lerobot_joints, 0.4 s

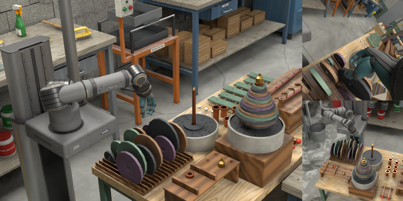R joints 48 69 102 115 -51 69 -35, 355 191 171, 4 -17 -98, -21 96 -17, 30, tips 13 18 104, 18 61 105, 4 61 105. Torso joints 579. Base. Camera 1501 -949 1089, -62 63 -47, 73 68 -4
{"j1.pos": 47.9, "j2.pos": 69.4, "j3.pos": 102.5, "j4.pos": 114.9, "j5.pos": -50.9, "j6.pos": 69.5, "j7.pos": -35.2, "grip.pos": 37, "thumb_x.pos": 12.7, "thumb_y.pos": 18.0, "thumb_z.pos": 104.1, "index_x.pos": 17.8, "index_y.pos": 60.5, "index_z.pos": 105.2, "middle_x.pos": 3.6, "middle_y.pos": 61.1, "middle_z.pos": 105.0, "t1.pos": 579.1, "forward.pos": 0.0, "left.pos": 0.0, "turn_left.pos": 0.0}

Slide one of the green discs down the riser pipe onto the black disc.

{"j1.pos": 71.9, "j2.pos": 79.9, "j3.pos": 104.2, "j4.pos": 128.1, "j5.pos": -51.2, "j6.pos": 63.3, "j7.pos": -36.8, "grip.pos": 38, "thumb_x.pos": 12.9, "thumb_y.pos": 18.0, "thumb_z.pos": 104.1, "index_x.pos": 17.9, "index_y.pos": 60.5, "index_z.pos": 105.2, "middle_x.pos": 3.7, "middle_y.pos": 62.1, "middle_z.pos": 104.7, "t1.pos": 579.3, "forward.pos": 0.1, "left.pos": -0.1, "turn_left.pos": 0.0}
